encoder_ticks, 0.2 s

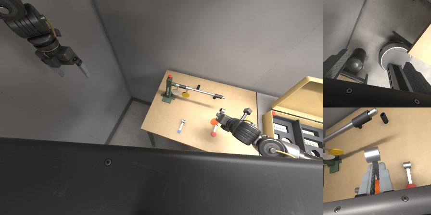R joints 9 61 -60 133 14 -62 -95, 413 -305 170, 69 6 -72, -23 -92 -31, 9. L joints -40 135 27 113 -56 21 146, 464 416 389, 0 0 -100, 0 -100 0, 110. Torso joints 919. Camera 114 4 776, 47 3 -88, 7 -100 0
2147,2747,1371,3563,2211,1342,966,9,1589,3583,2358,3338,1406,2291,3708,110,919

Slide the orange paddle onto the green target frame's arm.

2077,2712,1424,3484,2422,1400,709,0,1588,3583,2358,3336,1406,2291,3707,110,919
